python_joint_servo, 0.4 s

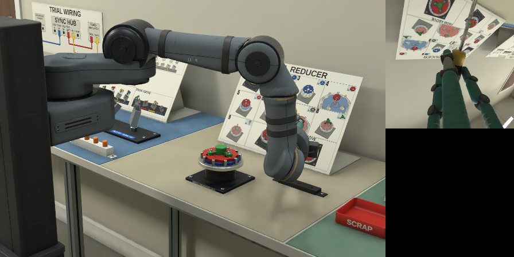R joints 41 20 86 88 55 104 -84, 601 -262 158, 86 50 -7, -32 44 -84, 44. Torso joints 891. Base. Camera -650 -1079 655, 69 65 -32, 69 -72 1
arm.servo_j([0.720, 0.353, 1.496, 1.531, 0.960, 1.824, -1.458])
arm.gripper.move(0.044)
torso.move(0.891)
base.move(0.000, 0.000, 0.000)

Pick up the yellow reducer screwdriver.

arm.servo_j([0.722, 0.350, 1.523, 1.504, 0.961, 1.822, -1.457])
arm.gripper.move(0.035)
